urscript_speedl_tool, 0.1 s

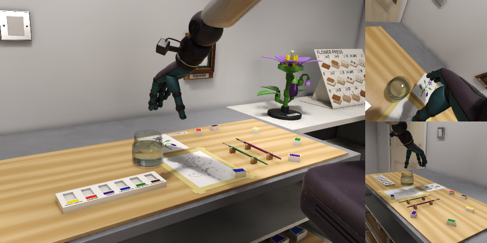R -32 216 825, 2 100 0, -69 1 73, 96, tips 15 -12 123, 21 106 124, 4 106 125, -13 107 122, -28 104 102. Base. Camera 359, 1 28 96, 100 -4 0

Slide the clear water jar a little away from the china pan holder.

speedl(in_tool([0.112, 0.006, -0.038, -0.08, 0.01, -0.20]), a=5)
rq_move(0)
set_thumb([0.000, 0.000, 0.000])
set_index([0.000, 0.000, 0.000])
set_middle([0.000, 0.000, 0.000])
set_ring([0.000, 0.000, 0.000])
set_little([0.000, 0.000, 0.000])
set_base([0.000, 0.000, 0.00])
